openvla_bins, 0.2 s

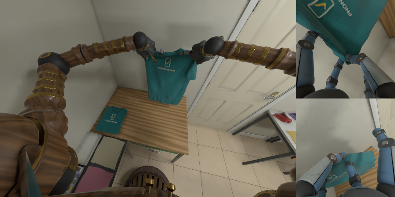R 348 -316 725, 16 -27 95, -11 95 29, 0, tips 0 -10 182, 115 0 177, 0 7 182, -116 0 177. L 2 -371 774, 15 -27 95, -11 95 29, 0, tips 0 10 178, 116 0 177, 8 -8 180, -116 0 177. Base. Head 11 49. Camera 1875, 0 -65 -76

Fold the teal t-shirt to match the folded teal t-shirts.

131 116 145 131 128 128 1 128 128 128 128 128 128 128 128 128 128 128 128 132 117 145 131 129 129 0 128 128 128 128 128 128 128 128 128 128 128 128 128 128 128 128 128
